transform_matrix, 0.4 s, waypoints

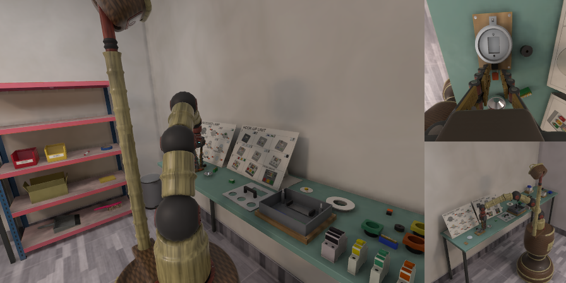R 467 582 47, -1 -1 -100, 100 -2 0, 23. Base. Camera -176 -474 484, 57 79 -23, 80 -60 -7
matrix: 0.022 1.000 -0.005 0.467 1.000 -0.022 -0.008 0.582 -0.008 -0.005 -1.000 0.047; gripper: 0.023
base: 0.000 0.000 0.000

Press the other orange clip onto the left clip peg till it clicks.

matrix: 0.087 0.990 0.115 0.471 0.986 -0.103 0.135 0.554 0.145 0.101 -0.984 0.107; gripper: 0.030
